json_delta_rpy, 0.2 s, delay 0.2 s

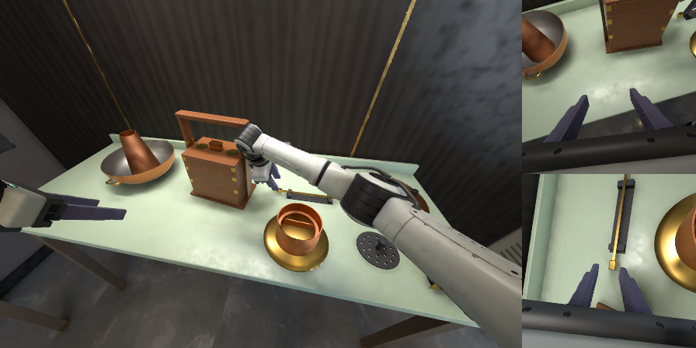R 632 -113 77, 28 -37 -88, -88 26 -39, 40. L 451 335 197, 52 -24 -82, -42 -91 0, 80. Base. Head -6 40. Camera 155 -8 526, 76 -8 -64, -10 -100 0

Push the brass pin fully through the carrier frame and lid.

{"right": {"position": {"x": 2.8, "y": -2.7, "z": -14.6}}}
